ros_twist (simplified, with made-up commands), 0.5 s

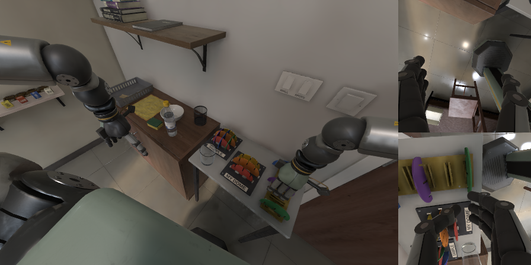R 423 -166 936, -11 5 -99, -95 29 12, 11, tips 0 -15 144, 23 14 147, 0 14 147, -23 14 147. L 297 406 1053, 0 0 -100, 0 -100 0, 126, tips 0 76 145, 23 -74 147, 0 -74 147, -23 -74 147. Base. Camera 126 34 1462, 62 27 -74, 41 -91 0

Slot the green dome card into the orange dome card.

right_twist: {linear: {x: -0.071, y: -0.084, z: -0.034}, angular: {x: 0.10, y: -0.03, z: 0.00}}
right_gripper: {position: 0.011}
right_thumb: {thumb_x: 0.000, thumb_y: 0.000, thumb_z: 0.000}
right_index: {index_x: 0.000, index_y: 0.000, index_z: 0.000}
right_middle: {middle_x: 0.000, middle_y: 0.000, middle_z: 0.000}
right_ring: {ring_x: 0.000, ring_y: 0.000, ring_z: 0.000}
left_twist: {linear: {x: 0.000, y: -0.002, z: 0.001}, angular: {x: 0.00, y: 0.00, z: 0.00}}
left_gripper: {position: 0.126}
left_thumb: {thumb_x: 0.000, thumb_y: 0.000, thumb_z: 0.000}
left_index: {index_x: 0.000, index_y: 0.000, index_z: 0.000}
left_middle: {middle_x: 0.000, middle_y: 0.000, middle_z: 0.000}
left_ring: {ring_x: 0.000, ring_y: 0.000, ring_z: 0.000}
cmd_vel: {linear: {x: 0.000, y: 0.000}, angular: {z: 0.000}}
